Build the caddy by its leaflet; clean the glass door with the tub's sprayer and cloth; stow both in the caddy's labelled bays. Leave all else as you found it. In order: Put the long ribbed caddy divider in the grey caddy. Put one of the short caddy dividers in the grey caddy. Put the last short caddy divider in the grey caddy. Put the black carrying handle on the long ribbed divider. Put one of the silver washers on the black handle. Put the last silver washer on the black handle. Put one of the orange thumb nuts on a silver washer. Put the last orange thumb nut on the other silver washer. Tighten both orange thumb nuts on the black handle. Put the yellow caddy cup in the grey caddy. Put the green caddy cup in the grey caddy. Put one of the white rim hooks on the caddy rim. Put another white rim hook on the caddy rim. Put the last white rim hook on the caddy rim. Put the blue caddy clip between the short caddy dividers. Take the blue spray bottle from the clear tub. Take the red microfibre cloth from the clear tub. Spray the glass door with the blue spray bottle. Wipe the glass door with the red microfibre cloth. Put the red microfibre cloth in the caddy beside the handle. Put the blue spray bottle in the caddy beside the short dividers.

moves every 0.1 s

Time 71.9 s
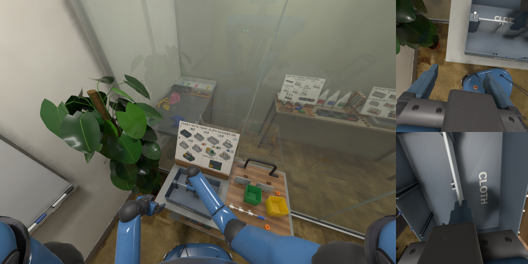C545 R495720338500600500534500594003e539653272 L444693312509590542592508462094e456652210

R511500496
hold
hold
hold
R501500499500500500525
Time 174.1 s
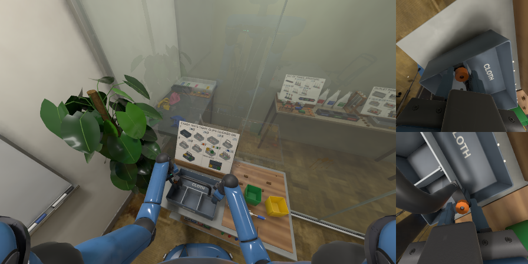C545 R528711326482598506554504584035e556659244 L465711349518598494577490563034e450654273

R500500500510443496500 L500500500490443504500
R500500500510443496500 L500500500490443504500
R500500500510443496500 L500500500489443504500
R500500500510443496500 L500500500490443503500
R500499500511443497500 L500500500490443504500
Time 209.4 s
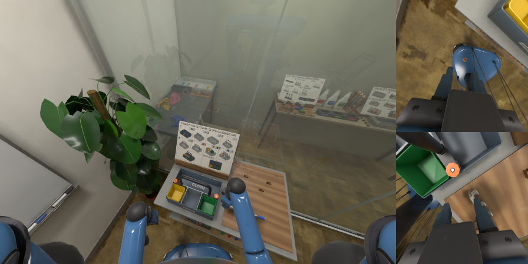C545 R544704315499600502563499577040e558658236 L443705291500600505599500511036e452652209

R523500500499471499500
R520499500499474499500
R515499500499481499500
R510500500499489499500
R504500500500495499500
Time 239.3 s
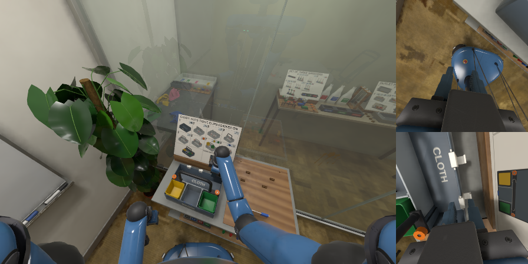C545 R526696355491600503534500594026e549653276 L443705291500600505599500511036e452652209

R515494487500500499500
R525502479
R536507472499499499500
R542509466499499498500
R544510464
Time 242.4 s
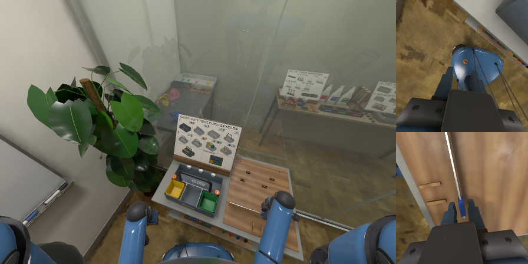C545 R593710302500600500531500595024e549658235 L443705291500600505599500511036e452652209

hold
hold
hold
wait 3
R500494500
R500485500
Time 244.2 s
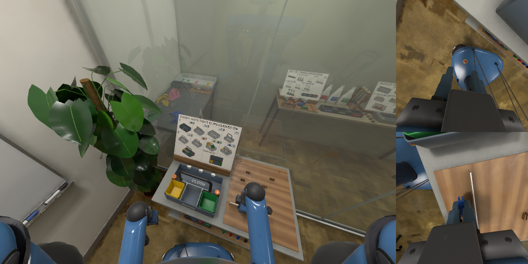C545 R555695306500600502532498595010e556657228 L443705291500600505599500511036e452652209

R439493507
R439494507501500502500
R439495507501500503500
R439497507
R438497507500501502500
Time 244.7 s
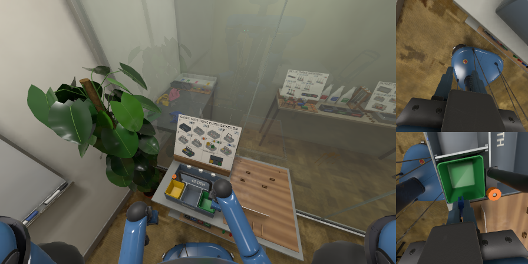C545 R522693309499600504533497594010e559659240 L443705291500600505599500511036e452652209

R438497507500501503500
R442497507
R447498507501500502500
R457500505
R470502503499501500500
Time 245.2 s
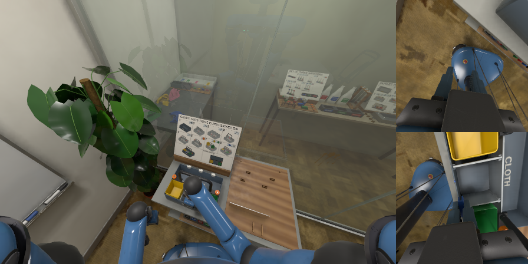C545 R492692312496600505533496594010e547658254 L443705291500600505599500511036e452652209

R483507502497501499500
R493511501496500498500
R499510500497500498500
R501505499
hold
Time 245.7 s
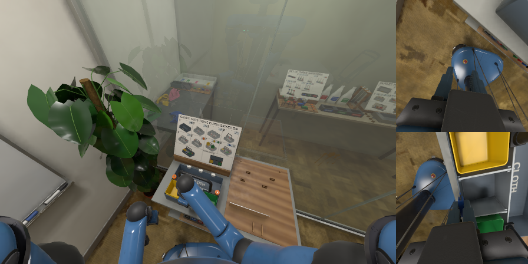C545 R488696312499600500534500594010e543657258 L443705291500600505599500511036e452652209

hold
R500500500
R500501500500499499500
R499501500
R499503500
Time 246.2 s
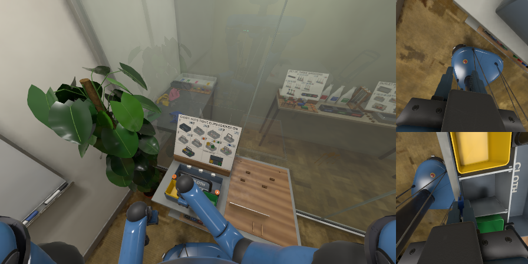C545 R488696312500600500534500594010e543657258 L443705291500600505599500511036e452652209

R500507500
R500510500
R500511500
R500512500
R500511500
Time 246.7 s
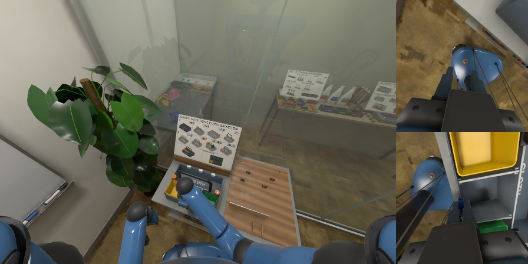C545 R487702312500600500534500594010e544657257 L443705291500600505599500511036e452652209

R500509500
R500510500
R500512500
R500512500
R500510500
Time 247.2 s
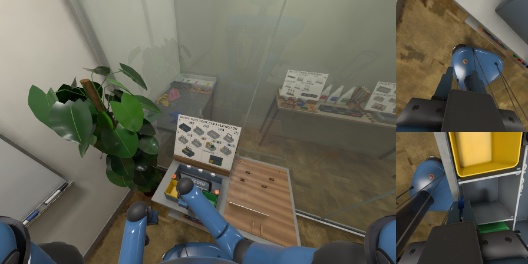C545 R487702313500600501534499594010e543657258 L443705292500600505599500511036e451652210

R500506500
R500503500
R500500500
R500499500
hold
hold
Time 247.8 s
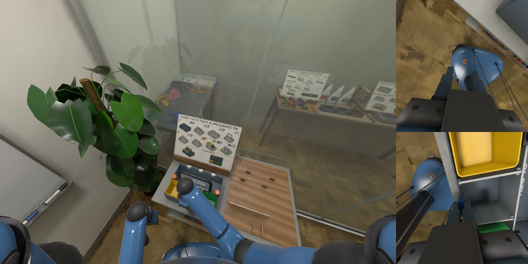C545 R487702312500600500534500594010e544657257 L443705291500600505599500511036e452652209

R500499500500500500520
hold
hold
hold
hold
hold
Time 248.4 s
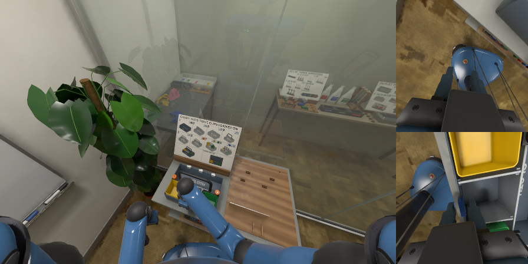C545 R487702313500600500534500594030e544657257 L443705291500600505599500511036e452652209

hold
hold
R500495500
R500487500
R501482499501501501500
R503482499502502502500
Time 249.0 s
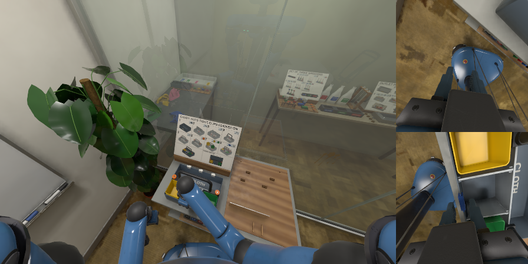C545 R488696312499600502535499594030e544657257 L443705291500600505599500511036e452652209

R512486497502506502500
R524491494502512502500
R536495489501519501500
R547495486501524501500
R553494485501527501500
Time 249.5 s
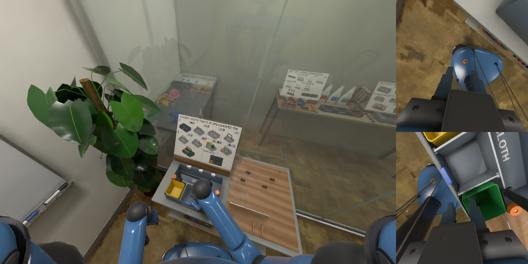C545 R506692307497600505563498578030e554659247 L443705291500600505599500511036e452652209

R554494484501528501500
R553495484501528501500
R554495485501528501500
R554495485501527500500
R554495484500528500500
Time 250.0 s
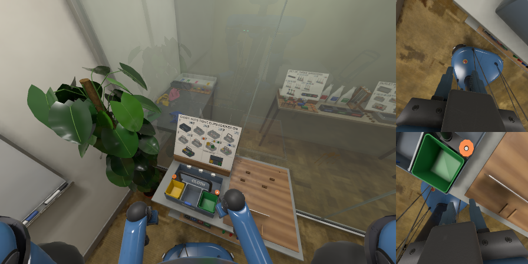C545 R536689299497600508594499535030e564656226 L443705291500600505599500511036e452652209

R550496485500526500500
R544497488500522500500
R534498491500517500500
R523498494500512499500
R513499497500507499500
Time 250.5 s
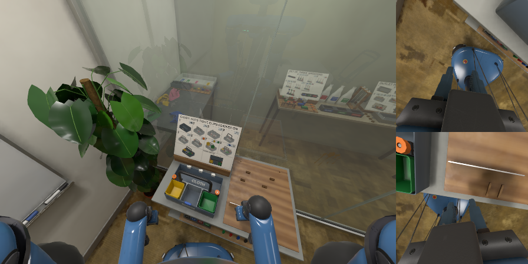C545 R555687294499600509600500502030e557653213 L443705291500600505599500511036e452652209

hold
hold
hold
B500500501
B499501503
B499502507
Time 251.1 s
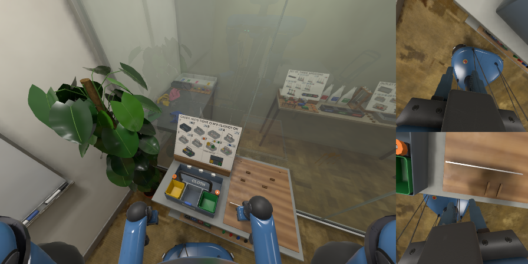C545 R555687293500600509600500501030e556652212 L443705291500600505599500511036e452652209

B498503511
B498504514
B497505518
B497505522
B496506525
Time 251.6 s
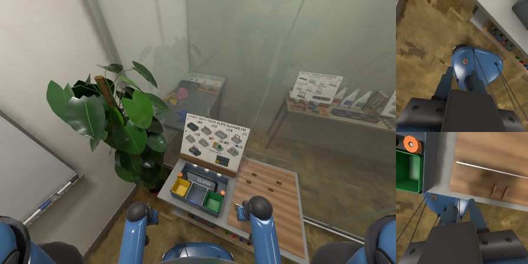C545 R555687294500600509600500501030e556652212 L443705291500600505599500511036e452652209

B495507529
B494508532
R500499499 B494509536
B494510539
B493511542
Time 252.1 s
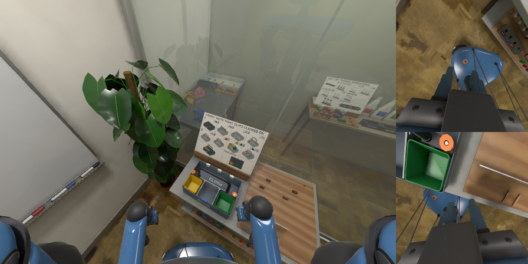C545 R555687294500600509600500501030e556652212 L443705291500600505599500511036e452652209

B493512545
R500500500 B492512549
B491513552
B491514555
B491514557
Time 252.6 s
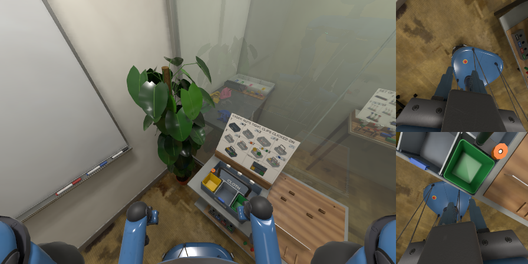C545 R555687294500600509600500501030e556652212 L443705291500600505599500511036e452652209

B490515560
B489516563
B489516565
B488517568
B488518570
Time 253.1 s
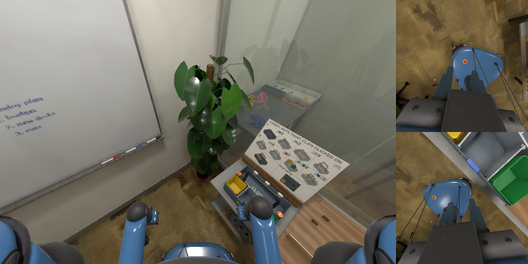C545 R555687293500600509600500501030e556652212 L443705291500600505599500511036e452652209

B488518572
B487518574
B487519576
B487519578
B486519579
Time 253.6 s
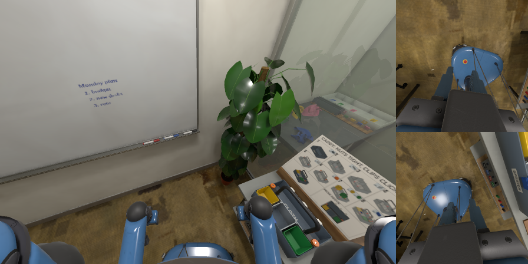C545 R555687293500600509600500501030e556652212 L443705291500600505599500511036e452652209

B485520580
B486521582
B486521584
B485520584
B485521585
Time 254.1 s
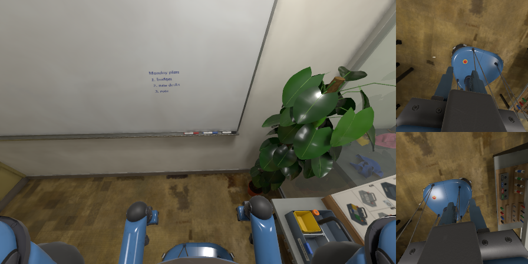C545 R555687293500600509600500501030e556652212 L443705291500600505599500511036e452652209

B485521585
B485521586
B485521587
B485521587
B485521587
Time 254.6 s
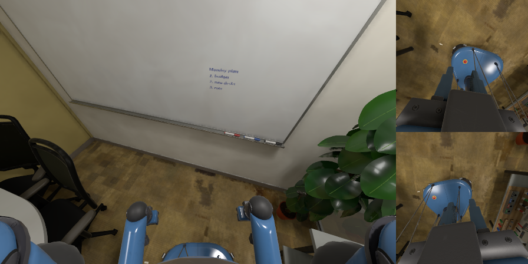C545 R555687293500600509600500501030e556652212 L443705291500600505599500511036e452652209

B485522587
B485522586
B485521586
B485521585
B485521584
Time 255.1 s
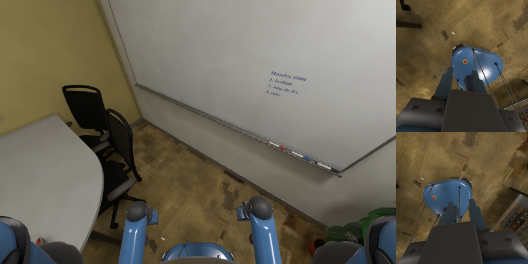C545 R555687293500600509600500501030e556652212 L443705291500600505599500511036e452652209

B485520583
B486520583
B486520582
B486520580
B486519578
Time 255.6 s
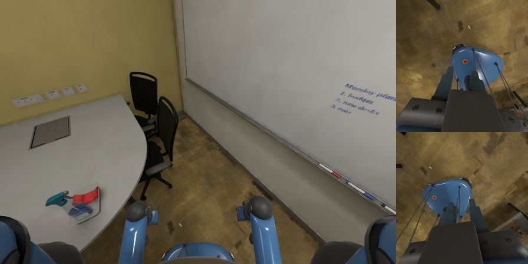C545 R555687293500600509600500501030e556652212 L443705291500600505599500511036e452652209

B487519577
B487519575
B488518573
B488517571
B488517569
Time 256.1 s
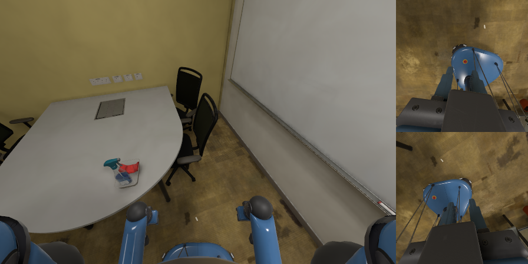C545 R555687293500600509600500501030e556652212 L443705291500600505599500511036e452652209

B489517567
B489516565
B489516562
B490515559
B491514556
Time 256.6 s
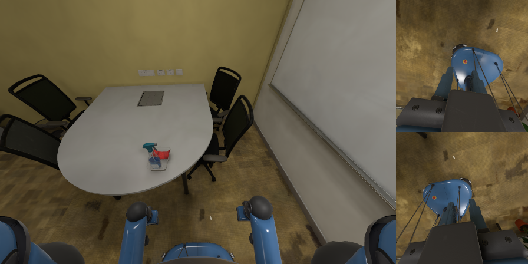C545 R555687294500600509600500501030e556652212 L443705291500600505599500511036e452652209

B491513553
B492513550
B492512547
B493511544
B493510541
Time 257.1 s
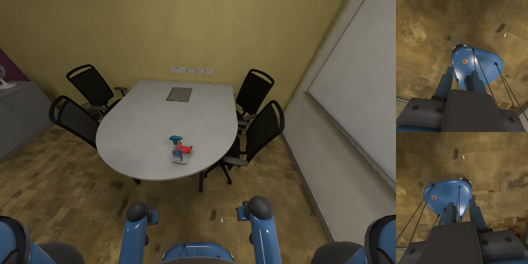C545 R555687293500600509600500501030e556652212 L443705291500600505599500511036e452652209

B494509538
B494509535
B495508531
B496507527
B497506523
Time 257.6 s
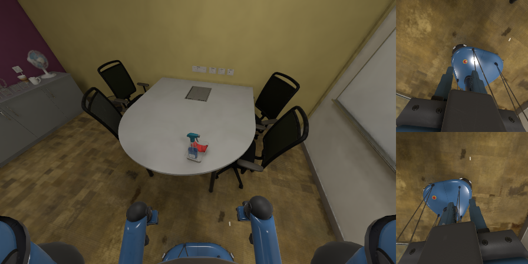C545 R555687294500600509600500501030e556652212 L443705291500600505599500511036e452652209

B497505520
B497504517
B498504513
B498503509
B499501506
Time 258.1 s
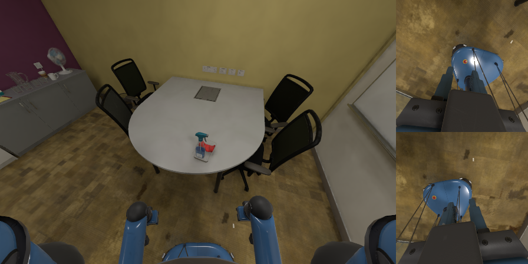C545 R555687294500600509600500501030e556652212 L443705291500600505599500511036e452652209

hold
hold
hold
B502501500
B507504500
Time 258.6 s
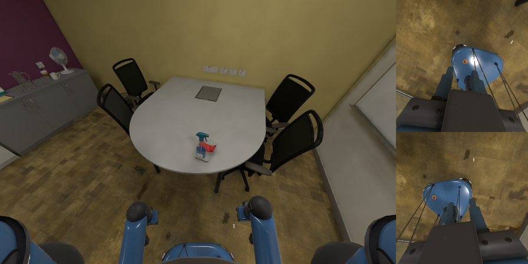C545 R555687294500600509600500501030e556652212 L443705291500600505599500511036e451652209

B514509499
B521513499
B527516498
B533519498
B537522498
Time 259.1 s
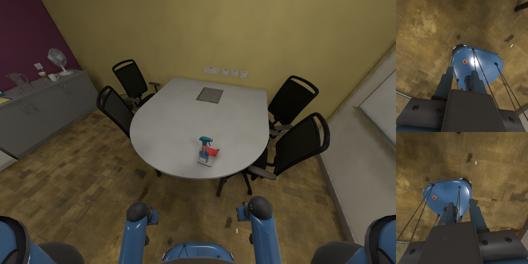C545 R555687294500600509600500501030e556652212 L443705292500600505599500511036e452652209

B540524498
B542524497
B543525497
B542525498
B540524498
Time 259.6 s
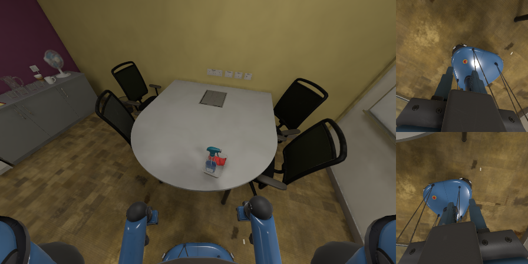C545 R555687293500600509600500501030e556652212 L443705291500600505599500511036e452652209

B538522498
B534521498
B529518498
B523514499
B517509499
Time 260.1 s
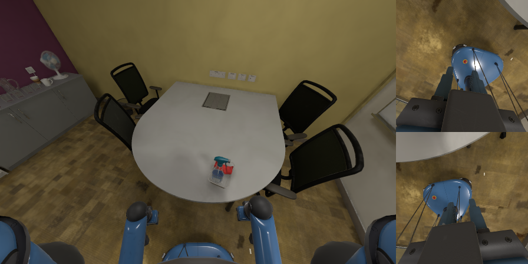C545 R556687293500600509600500501030e557652211 L443706291500600505599500511036e453651208

B510505499
hold
hold
hold
hold
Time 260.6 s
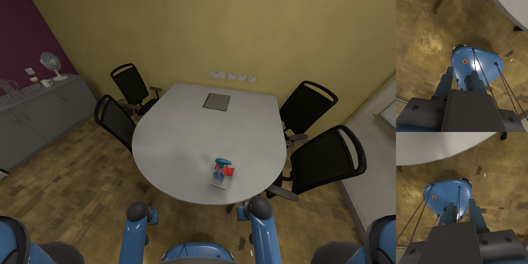C545 R555687294500600509600500501030e556652213 L443705292500600505599500511036e451652210

hold
hold
hold
hold
hold
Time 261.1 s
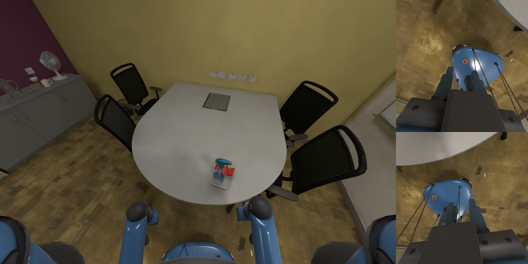C545 R555687293500600509600500501030e556652212 L443705291500600505599500511036e452652209

R500499501506500500540 L504493503501503499534
R500497504514500500540 L510487510503506497500
R500495506522500500540 L522487520505513493500
R500493506528500500540 L532490530508520489500
R500491506530500500540 L540491537510525487500
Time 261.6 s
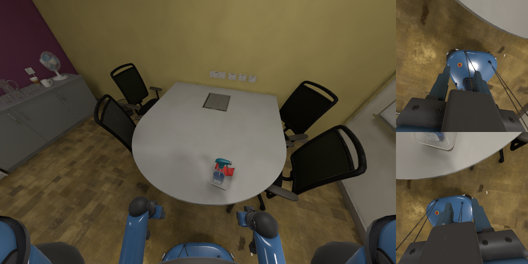C545 R555685296500593538600500501047e556643195 L452700300511599512599490491054e450653214

R500490507529501500534 L546490541511528485500
R503491513519506503500 L549489543512529484500
R506493520507511506500 L549488543512530484500
R510494531498518510500 L548488543512530484500
R512494538491523514500 L548489543512529484500
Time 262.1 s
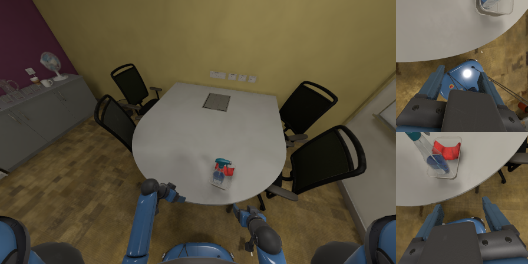C545 R558681305502580560598509485081e554640191 L478694323546587516573473438070e448658235

R513493541488526515500 L548489542512529484500
R513493541488526515500 L548489540512530484500
R513493540488526516500 L547489540512530484500
R512492540488526516500 L546489539512529484500
R510491540489526514500 L544489537512528484500
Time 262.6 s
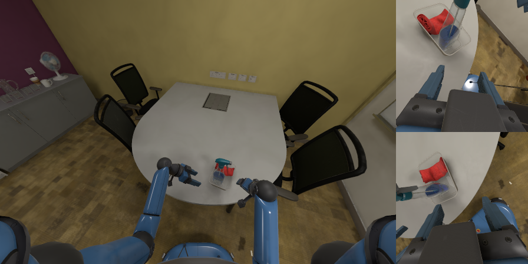C545 R564677327501592539573526436081e554658233 L504689345574567499520477405070e451656266

R508492539490526513500 L542490535511527485500
R504492537493525511500 L536492531510524487500
R501492535495524509500 L530493526509520489500
R499493535497523508500 L525493522507517491500
R497492539498526508500 L519494517506513493500
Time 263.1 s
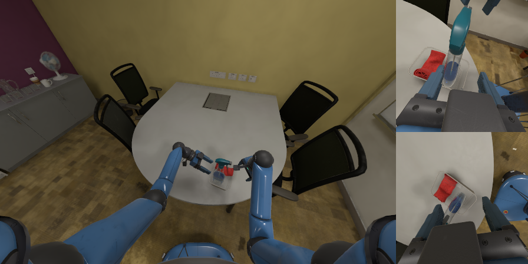C545 R566673348497596527529527408081e558657263 L522685360582551475474495404070e459640298

R495491544497530508500 L514496512504509495500
R494490547497532508500 L507498506502505498500
R495490547498531508500
R496491542499529508500
R495492536499525507500
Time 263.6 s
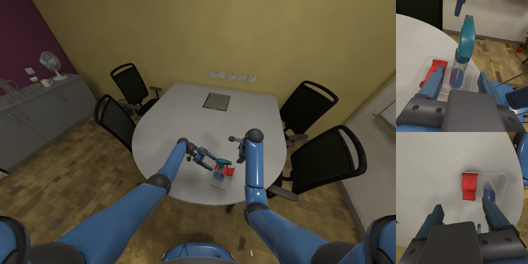C545 R564669373497597523470521407081e559648288 L526684364582548469465500406070e462632307

R496494526499518504500
R498496516500511502500
R500498507500505501500
hold
hold
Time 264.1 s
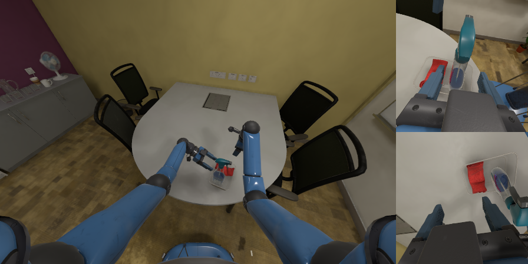C545 R562667381497597522452518414081e559643296 L526684364582548469465500406070e462632307

R500499499501500500500
hold
R500500500
hold
hold
hold
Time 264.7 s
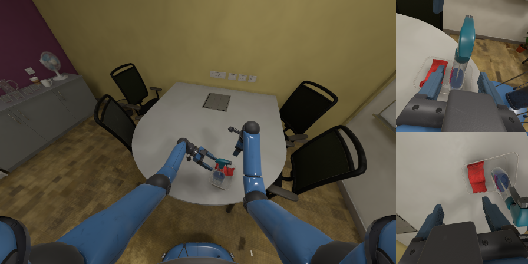C545 R562667381497597523452519414081e559644295 L526684364582548469465500406070e462632307

L499500500
hold
hold
hold
L507503499
L515507497
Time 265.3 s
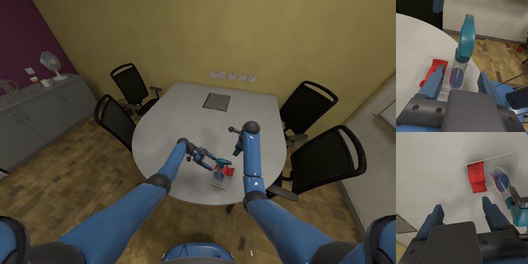C545 R562667381497597523452519414081e559644296 L527684364582548469465500406070e462631308

L519510495
L520511493
L519511493500499500500
L518511493
L515509494
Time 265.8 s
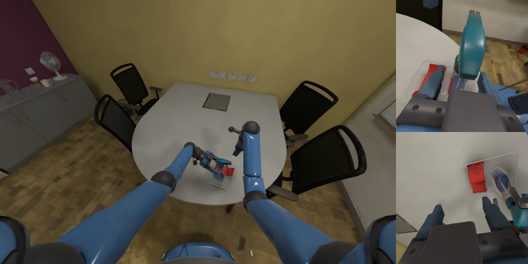C545 R562667381497597523452519414081e559644296 L537690361582548470466499406070e468628309

L512506495
L506503498
L501501499
hold
hold
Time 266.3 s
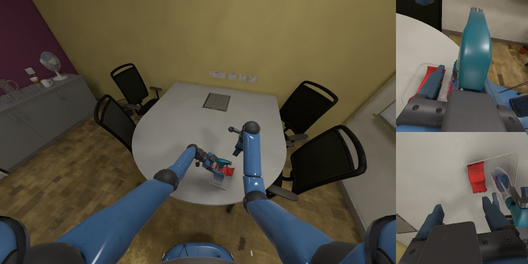C545 R562667381497597523452519414081e559644296 L541692359582548470466500406070e470627310

L500500500500500500460
L500500500500500500460
L500500500501500500460
hold
L500499499500500500460
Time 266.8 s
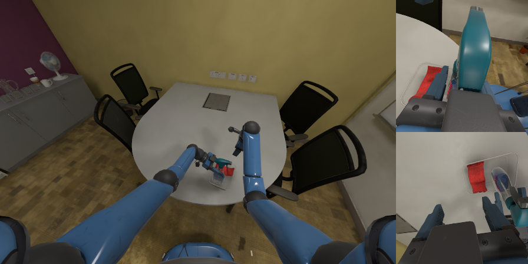C545 R562667381497597523452519414081e559644296 L540692359582548470466500406047e470627309

L500499499500500500460
L500500500500500500490
L500500500500500500490
L500498500500500500490
L501488500
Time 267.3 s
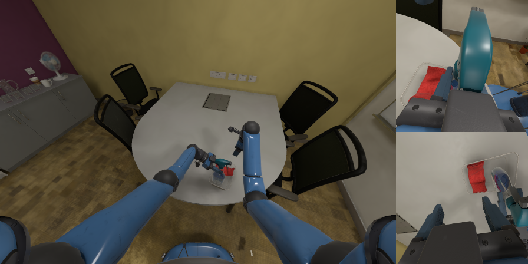C545 R562667381497597523452519414081e559644296 L540692359582548470466500406038e470628309

L501475500
L500464500500500499500
L499459499
L500466499
L500477500
